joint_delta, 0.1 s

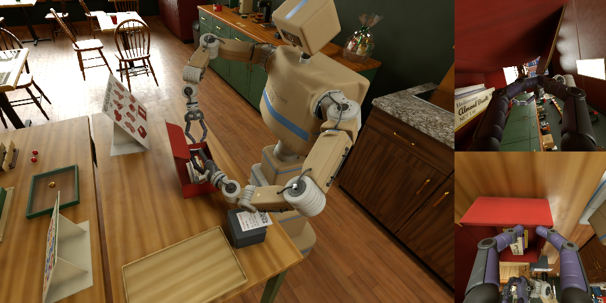R joints 101 29 -116 92 -45 19 -22, 432 -133 100, 0 42 -91, -100 0 0, 19, tips 0 -18 146, 0 17 147. L joints 64 39 -108 86 36 20 -118, 496 61 187, 43 -90 8, -19 0 98, 0, tips 0 17 142, 0 6 137. Torso joints 501. Base. Camera 589 769 825, -25 -71 -66, -95 31 2

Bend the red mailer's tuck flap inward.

R515543516515505522493508t500497501i500504501 L566578498680398369593509t500503503i500480507 B500500500
